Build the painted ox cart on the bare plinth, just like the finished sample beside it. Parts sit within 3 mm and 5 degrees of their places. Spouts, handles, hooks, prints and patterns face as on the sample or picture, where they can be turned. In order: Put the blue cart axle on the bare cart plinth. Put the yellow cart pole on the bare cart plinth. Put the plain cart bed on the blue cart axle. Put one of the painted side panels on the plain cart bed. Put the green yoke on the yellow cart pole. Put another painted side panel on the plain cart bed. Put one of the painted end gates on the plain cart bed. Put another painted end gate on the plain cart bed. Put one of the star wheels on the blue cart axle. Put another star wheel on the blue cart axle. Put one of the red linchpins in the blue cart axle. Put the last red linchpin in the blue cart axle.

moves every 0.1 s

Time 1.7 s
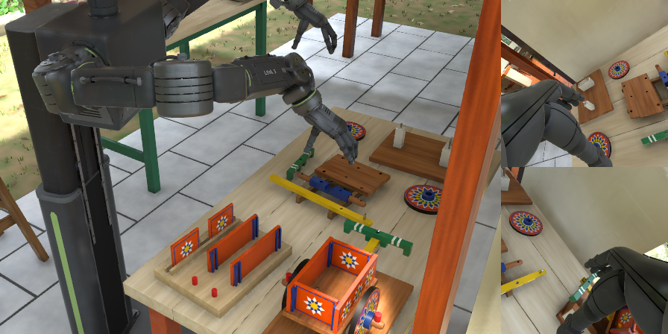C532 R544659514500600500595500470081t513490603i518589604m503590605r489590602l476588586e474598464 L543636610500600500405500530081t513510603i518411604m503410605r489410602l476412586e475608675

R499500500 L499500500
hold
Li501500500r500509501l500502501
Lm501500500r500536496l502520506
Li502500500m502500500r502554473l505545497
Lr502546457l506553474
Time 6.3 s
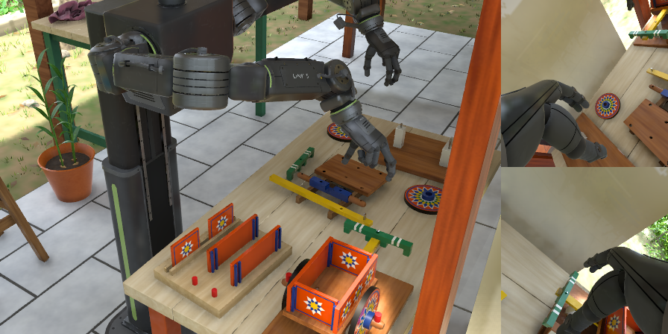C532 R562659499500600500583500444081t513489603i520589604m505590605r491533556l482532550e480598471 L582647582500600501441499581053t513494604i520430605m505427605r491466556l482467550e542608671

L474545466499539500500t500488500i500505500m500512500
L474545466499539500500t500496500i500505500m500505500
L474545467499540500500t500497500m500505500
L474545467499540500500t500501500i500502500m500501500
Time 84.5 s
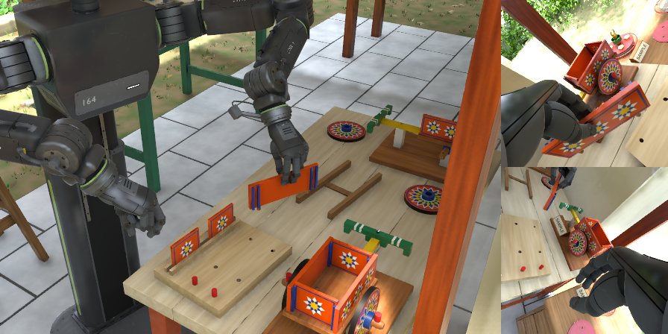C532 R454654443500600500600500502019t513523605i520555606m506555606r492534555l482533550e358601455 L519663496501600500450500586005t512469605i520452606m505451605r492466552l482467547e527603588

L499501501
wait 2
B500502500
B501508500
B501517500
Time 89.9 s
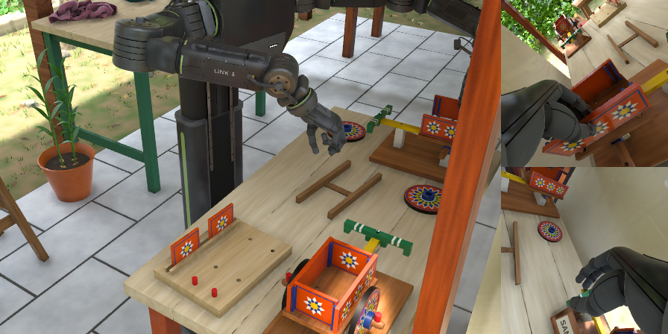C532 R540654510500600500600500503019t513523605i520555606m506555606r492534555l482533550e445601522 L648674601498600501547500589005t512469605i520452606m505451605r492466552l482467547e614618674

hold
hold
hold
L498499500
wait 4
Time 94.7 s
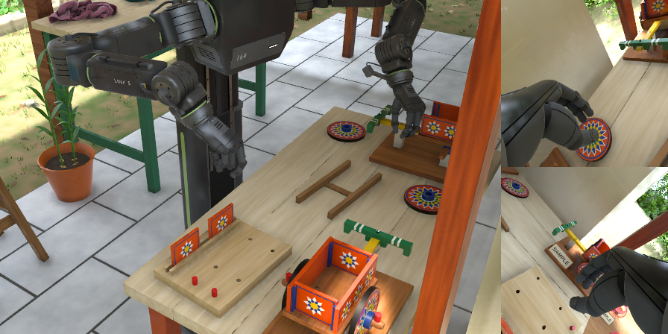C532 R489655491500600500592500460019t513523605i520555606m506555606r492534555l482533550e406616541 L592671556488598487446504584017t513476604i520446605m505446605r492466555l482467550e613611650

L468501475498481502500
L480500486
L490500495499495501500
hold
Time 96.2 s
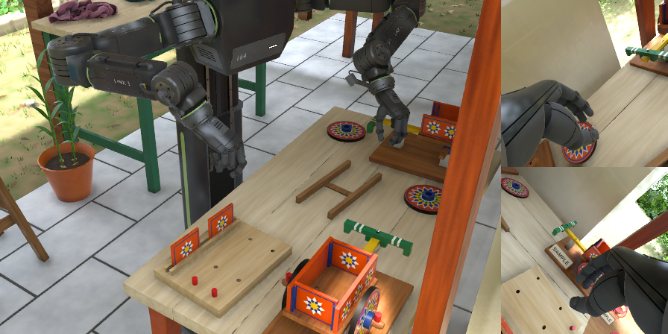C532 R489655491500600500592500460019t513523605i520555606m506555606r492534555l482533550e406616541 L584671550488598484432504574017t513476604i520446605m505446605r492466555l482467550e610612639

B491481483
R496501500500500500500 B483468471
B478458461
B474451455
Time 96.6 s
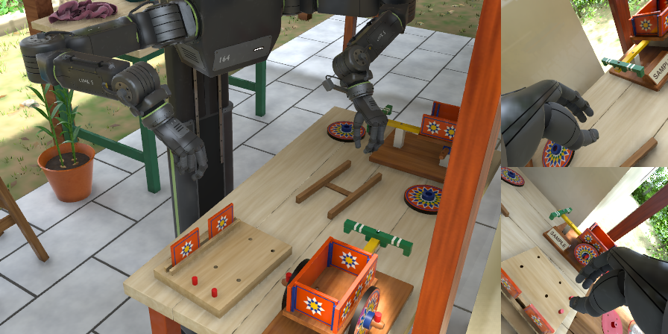C532 R464655489500600500588500453019t513523605i520555606m506555606r492534555l482533550e385616544 L563671539486598485438504579017t513476604i520446605m505446605r492466555l482467550e596612626

B472448453
B473450454
B476455458
B481463465
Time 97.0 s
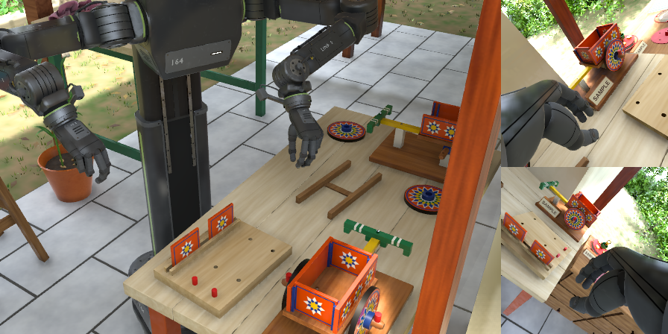C532 R418655488501600500581500442019t513523605i520555606m506555606r492534555l482533550e348616554 L524671524485598487450504586017t513476604i520446605m505446605r492466555l482467550e569612606

B487474476
B493487488
hold
hold
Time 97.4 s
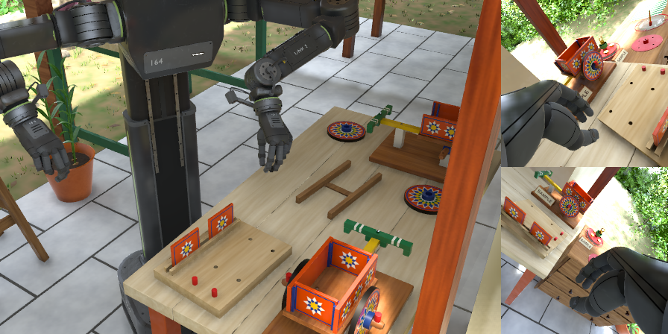C532 R404655489500600500578500438019t513523605i520555606m506555606r492534555l482533550e337616558 L510671521484598487454504588017t513476604i520446605m505446605r492466555l482467550e559612601

hold
hold
hold
hold
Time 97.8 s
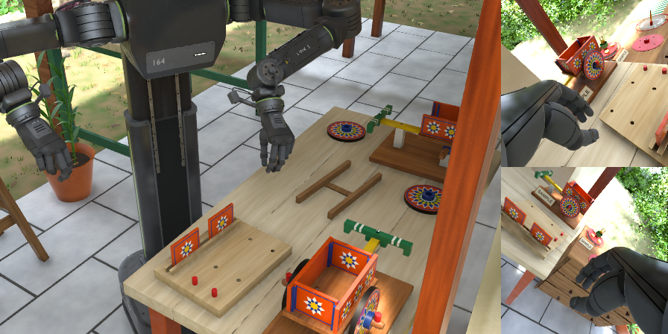C532 R404655489500600500579500438019t513523605i520555606m506555606r492534555l482533550e337616558 L511671521484598487454504588017t513476604i520446605m505446605r492466555l482467550e559612601

hold
hold
hold
hold
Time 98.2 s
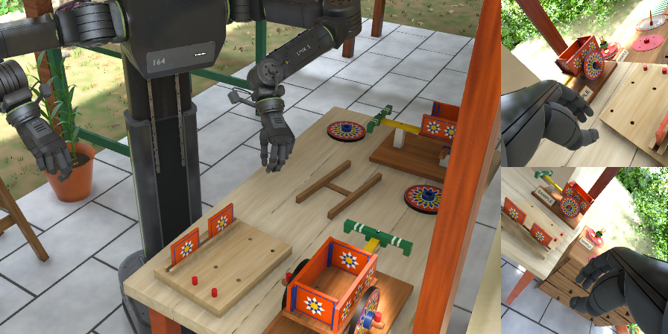C532 R405655489500600500579500438019t513523605i520555606m506555606r492534555l482533550e337616558 L511671521484598487454504588017t513476604i520446605m505446605r492466555l482467550e559612601

L491503498500496501500
L482507494500492501500
L468511488500487502500
L459514484500483502500e464505460
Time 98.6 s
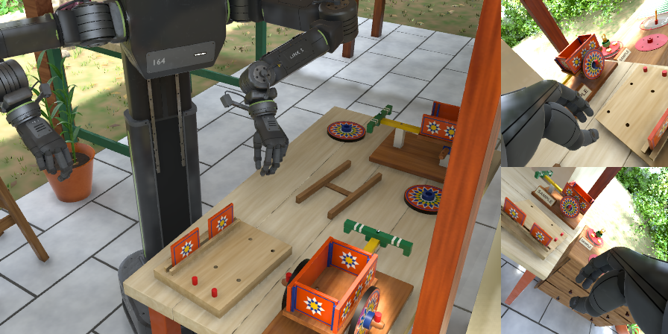C532 R405655489500600500579500438019t513523605i520555606m506555606r492534555l482533550e337616558 L506673519484598486447503585017t513476604i520446605m505446605r492466555l482467550e555614596

Re500500500 L452515482500480503500e451494453
L450517482500479503500e442486453
L455520484500481503500e442491459
L462523486499484502500e447494468
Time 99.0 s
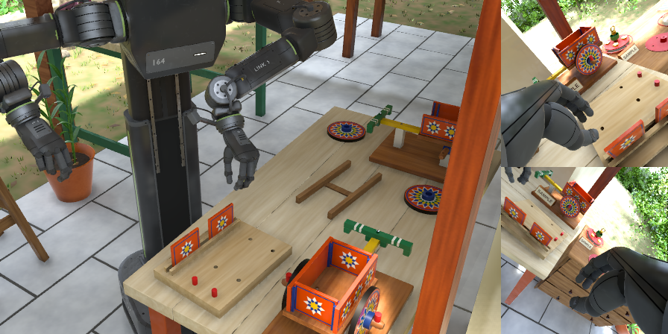C532 R404655489500600500579500438019t513523605i520555606m506555606r492534555l482533550e337616558 L490678513484597483429500571017t513476604i520446605m505446605r492466555l482467550e538612581

L475524491499489501500e461499479
L487522496e474501487
L495515499e487502494
L499508501500499500500e496504498
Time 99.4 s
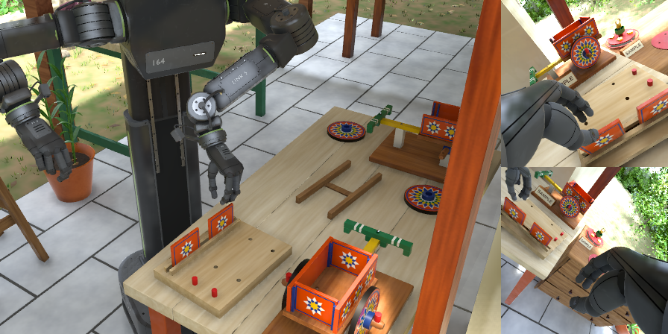C532 R404655489500600500579500438019t513523605i520555606m506555606r492534555l482533550e337616558 L484686510485597481423500563017t513476604i520446605m505446605r492466555l482467550e527612575

Le500503500
hold
L501500501
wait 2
L501508501
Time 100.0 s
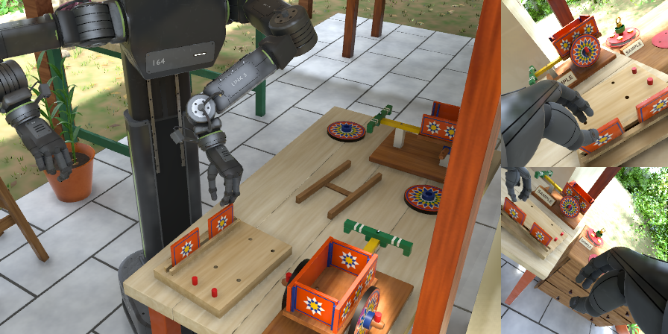C532 R404655489500600500579500438019t513523605i520555606m506555606r492534555l482533550e337616558 L484686510485597481422500563017t513476604i520446605m505446605r492466555l482467550e527612575

L501516501
L501523502
L501525502500500501500t500498500i500503500m500503500
L501523502t500495500i500505500m500505500e497512499
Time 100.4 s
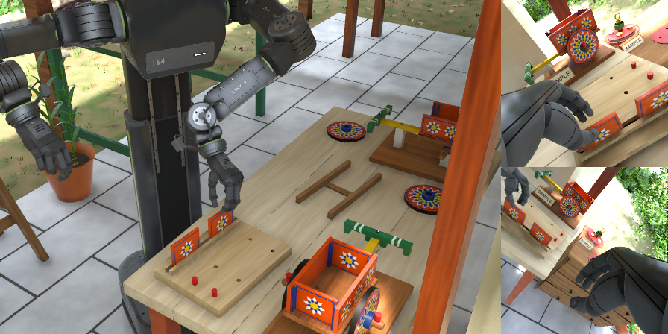C532 R404655489500600500579500438019t513523605i520555606m506555606r492534555l482533550e337616558 L484692510485597481422500563017t513475604i520446605m505446605r492466555l482467550e526617574

L500519502i500506500m500505500
L500513501t500496500i500506500m500505500
Lt500496500i500506500m500505500
Lt500496500i500506500m500505500
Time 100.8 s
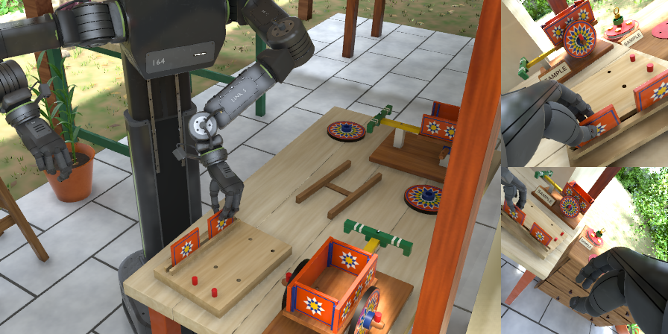C532 R404655489500600500579500438019t513523605i520555606m506555606r492534555l482533550e337616558 L484697510484597481422499563005t513470604i520453606m505452605r492466555l482467550e525619574

Lt500496500i500505500m500505500
Lt500497499i499502499m500501499
Li499502499r500500498l500500499
L500495502i499502498
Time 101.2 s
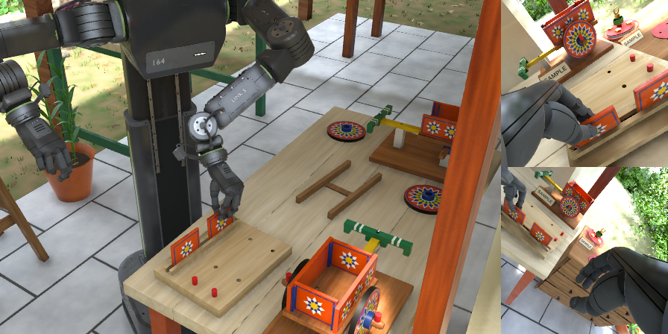C532 R404655489500600500579500438019t513523605i520555606m506555606r492534555l482533550e337616558 L484697510484597481422499563003t513471605i520456606m506454605r492466555l482467550e525619574

L501485502i500500499r500500498l500500498
L506476506499500499500
L516472512499500498500
L528473521498500497500e527474514
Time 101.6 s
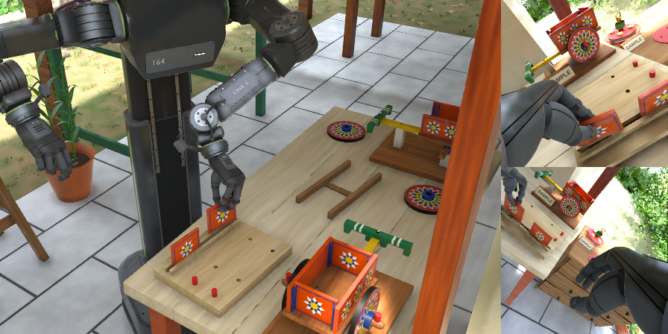C532 R404655489500600500579500438019t513523605i520555606m506555606r492534555l482533550e337616558 L486691511485597481422501563003t512471605i520457606m506454605r492466553l482467548e528615575

L540479529498499497500e536475521
L548484534498499496500e541476527
L552487537498499496500e542481531
L552488538498499496500t502496499i500498500m499502500r500500499e542483535
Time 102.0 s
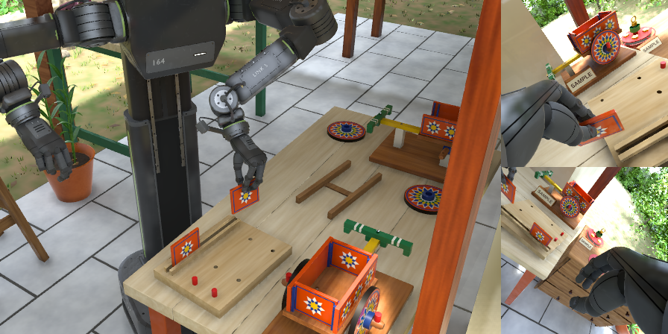C532 R404655489500600500579500438019t513523605i520555606m506555606r492534555l482533550e337616558 L500684521489597478422506562003t512471605i520457606m506454605r492466553l482467548e541607583

L553488539498499495500e540483538
L553488539498498495500e538484541
L553488538498498495500e536486544
L552489538499499496500e534488548
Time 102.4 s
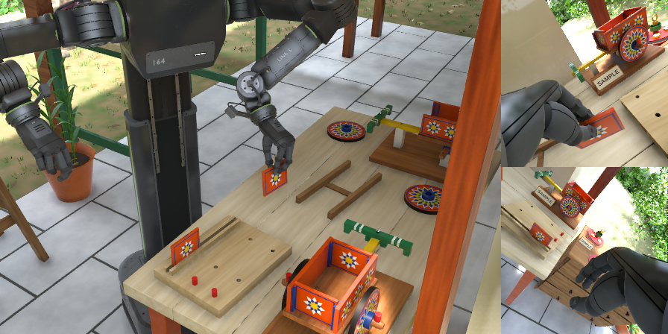C532 R404655489500600500579500438019t513523605i520555606m506555606r492534555l482533550e337616558 L518680533495597475422511561003t512471605i520457606m505455605r492466553l482467548e554602596

L552489538499499496500e533489552
L552488538498499495500e530491555
L552488538498498495500
L551489538498499495500e528508569
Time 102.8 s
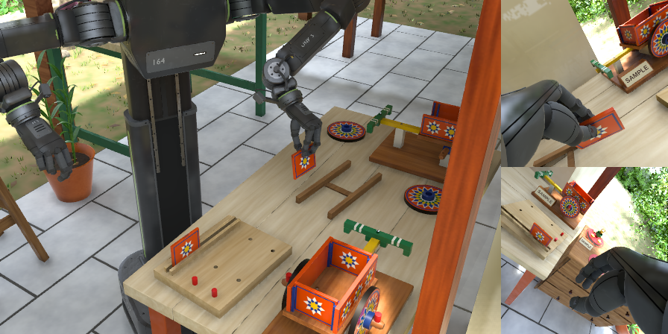C532 R405655489500600500579500438019t513523605i520555606m506555606r492534555l482533550e337616558 L536676545500596473422517560003t512471605i520457606m505455605r492466553l482467548e565599615

L551489538498499496500e526522578
L551489538498499496500e521533585
L552489538498498495500e514536588
L553489538497498495500e503535583
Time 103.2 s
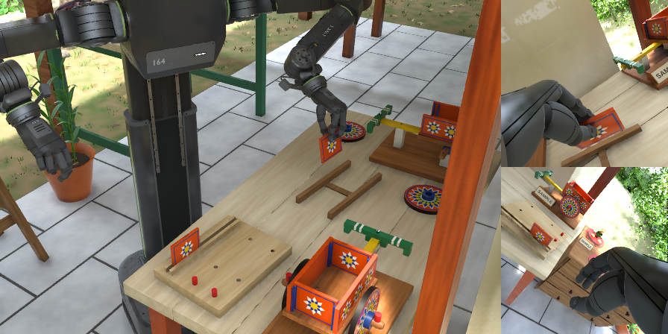C532 R405655489500600500579500438019t513523605i520555606m506555606r492534555l482533550e337616558 L553672557504596471422521559003t512471605i520457606m505455605r492466553l482467548e573608642

L553488538497498494500
L553488539498498495500
L552488539498499495500
L552489538498499495500
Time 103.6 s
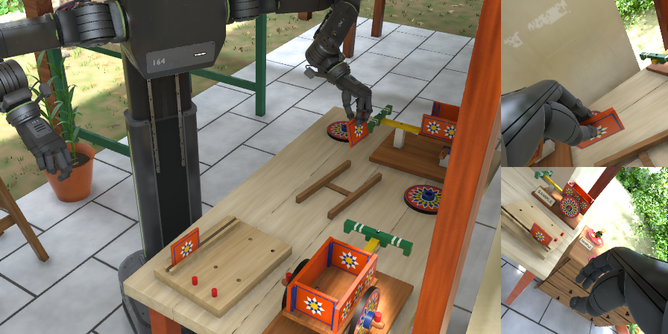C532 R405655489500600500579500438019t513523605i520555606m506555606r492534555l482533550e337616558 L571667569510594468422527557003t512471605i520457606m505455605r492466553l482467548e570616667

L551489537497499495500
L552489537497498495500
L552488537497498495500
L552488538498498495500e477512536
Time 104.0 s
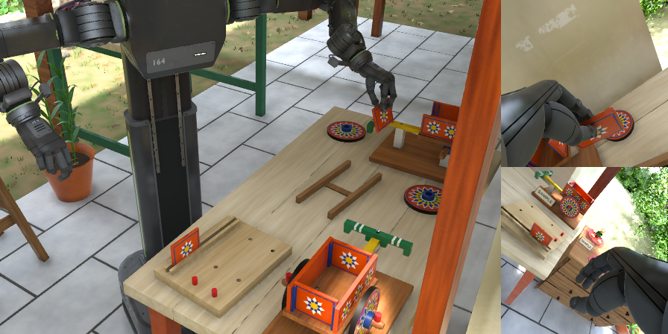C532 R405655489500600500579500438019t513523605i520555606m506555606r492534555l482533550e337616558 L588663581515593465423533555003t512471605i520457606m505455605r492466553l482467548e563621684

L552489538498499495500e478512531
L551489538498499495500
L552488537497499495500
L551490537497498495500
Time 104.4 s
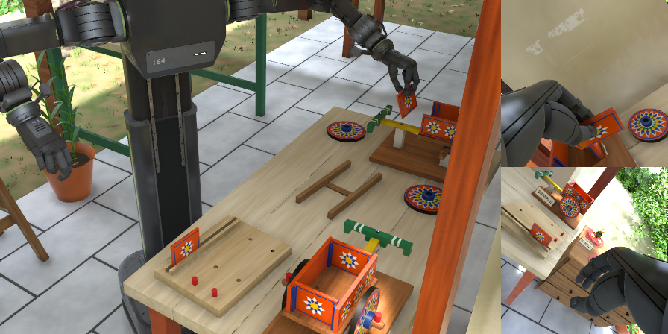C532 R405655489500600500579500438019t513523605i520555606m506555606r492534555l482533550e337616558 L606659593520591464425538553003t512471605i520457606m505455605r492466553l482467548e556624693

L550494536497498495500
L541502530
L527512520499499497500
L514515511
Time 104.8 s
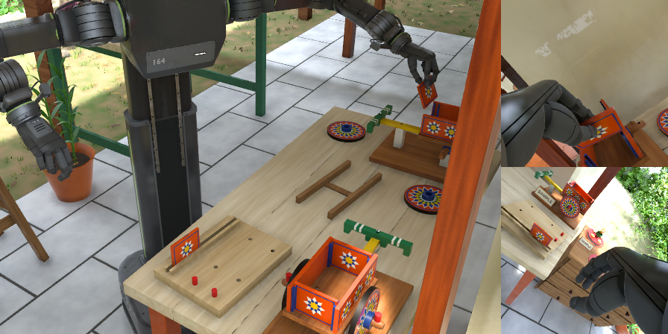C532 R405655490500600500579500438019t513523605i520555606m506555606r492534555l482533550e337616558 L621659603525589461426543551003t512471605i520457606m505455605r492466553l482467548e554623696

L505512505
hold
hold
hold
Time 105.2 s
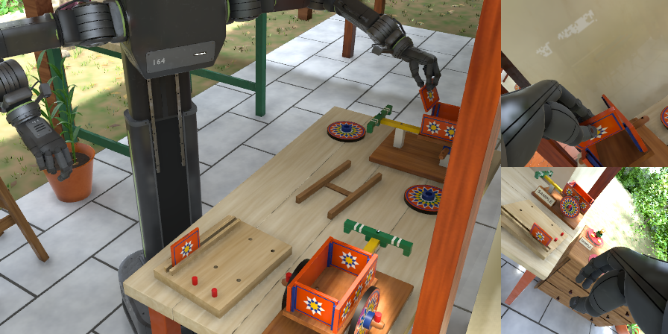C532 R405655489500600500579500438019t513523605i520555606m506555606r492534555l482533550e337616558 L622662604526589462426543551003t512471605i520457606m505455605r492466553l482467548e554623696

hold
hold
L499501499
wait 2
Lt500496499i500499500m500502499
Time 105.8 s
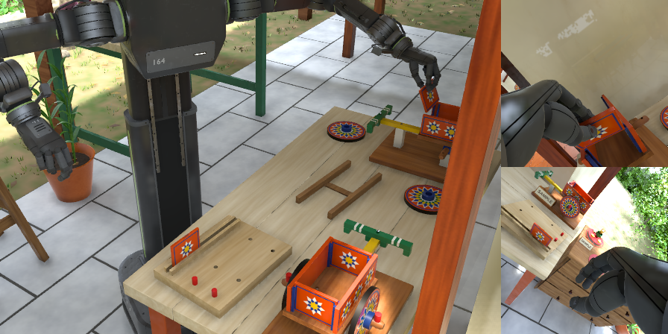C532 R405655489500600500579500438019t513523605i520555606m506555606r492534555l482533550e337616558 L622662604526589462426543551003t512471605i520457606m505455605r492466553l482467548e554623696

L500500500
hold
hold
L499501500499498500500
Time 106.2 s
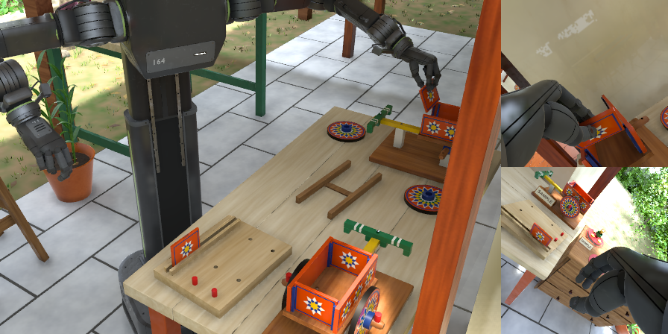C532 R405655489500600500579500438019t513523605i520555606m506555606r492534555l482533550e337616558 L622662604526589462426544551003t512471605i519457606m505455605r492466553l482467548e554623696

L499501500499496500500e498509501
L499501499498495500500
L500501499498494499500
L500502499498494499500
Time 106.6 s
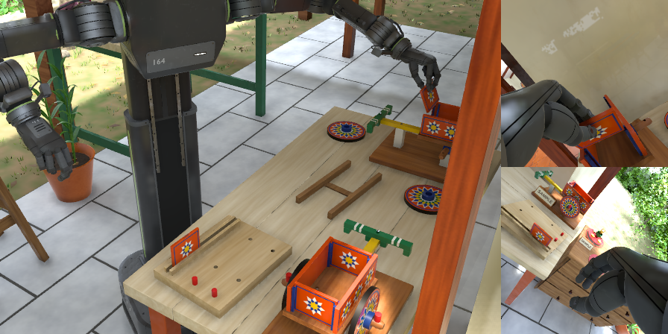C532 R405655489500600500579500438019t513523605i520555606m506555606r492534555l482533550e337616558 L622662603528588461423545546003t512471605i519457606m505455605r492466553l482467548e554626696

L500501499499495499500
L499502500499497500500
L499503500
L499504500
